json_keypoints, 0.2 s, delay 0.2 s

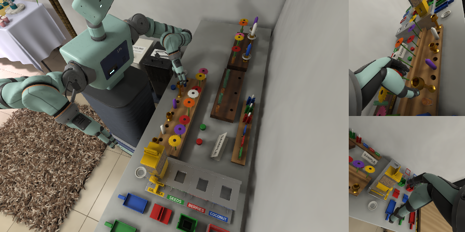R 429 -366 392, -2 5 -100, 100 -2 -2, 81, tips 13 -10 103, 18 89 104, 3 90 105. L 394 138 169, 0 0 -100, -88 48 0, 50, tips 13 -8 104, 18 -70 105, 4 -71 105. Base. Camera 793 -448 898, -34 43 -84, 85 53 -7
{"right": {"points": [431.0, -372.4, 512.1, 378.4, -364.7, 393.4, 479.0, -366.9, 391.3], "thumb": [12.6, -10.4, 103.3], "index": [17.8, 89.0, 104.3], "middle": [3.4, 89.6, 105.3]}, "left": {"points": [394.6, 138.2, 288.5, 363.8, 154.8, 168.5, 425.0, 121.1, 168.5], "thumb": [12.5, -8.0, 104.3], "index": [18.2, -70.3, 105.3], "middle": [3.7, -70.7, 105.4]}, "base": [0.0, 0.0, 0.000]}

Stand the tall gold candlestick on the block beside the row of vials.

{"right": {"points": [431.1, -372.6, 511.7, 378.5, -364.9, 393.0, 479.0, -367.1, 390.9], "thumb": [12.6, -10.3, 103.3]}, "left": {"points": [395.3, 137.4, 279.7, 368.1, 152.7, 159.7, 422.8, 122.4, 159.7], "thumb": [12.5, -14.1, 104.3], "index": [18.2, -65.3, 105.3], "middle": [3.7, -65.7, 105.4]}, "base": [-0.1, 0.0, 0.000]}
